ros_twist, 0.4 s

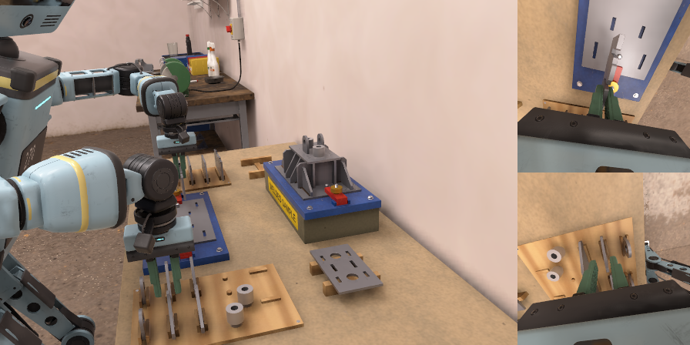R 383 -431 93, 0 0 -100, -100 1 0, 23. L 451 155 100, 0 1 -100, -100 1 0, 6. Base. Camera 411 -1134 536, 20 92 -33, 97 -24 -7

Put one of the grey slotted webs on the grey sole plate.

right_twist: {linear: {x: 0.000, y: 0.000, z: 0.000}, angular: {x: 0.00, y: 0.00, z: 0.00}}
right_gripper: {position: 0.023}
left_twist: {linear: {x: 0.012, y: -0.261, z: -0.009}, angular: {x: 0.00, y: 0.00, z: 0.00}}
left_gripper: {position: 0.000}
cmd_vel: {linear: {x: 0.000, y: 0.000}, angular: {z: 0.000}}
